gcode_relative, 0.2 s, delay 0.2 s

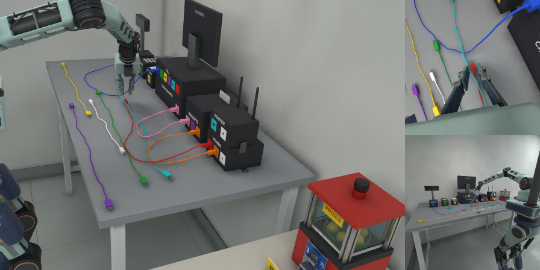R 562 271 917, 8 43 -90, 99 -16 1, 21. Base. Camera 156 -1297 1547, 40 79 -46, 91 -41 8

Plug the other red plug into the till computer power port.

G91 G1 X0.6 Y-0.3 Z-0.5
